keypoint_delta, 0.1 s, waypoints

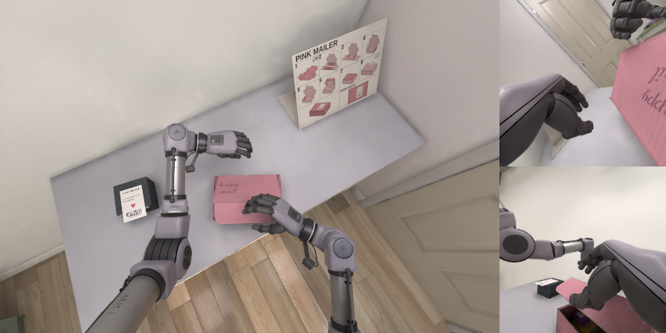R 6 633 87, -86 50 4, -37 -67 64, 50, tips 15 14 125, 23 79 126, 5 80 125, -14 80 122, -35 80 109. L -25 682 307, 55 83 10, -83 55 3, 26, tips 15 -26 125, 22 -67 125, 5 -67 125, -13 -67 122, -32 -68 110. Base. Camera 1605, 0 93 36, 100 0 0

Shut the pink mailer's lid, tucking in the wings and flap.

R501500498502503500500498507t499499499i500500500m500500500r500500500l501499500 L502500500495502498503498499t500500500i500502500m500500500r500500500l500500500 B501503494
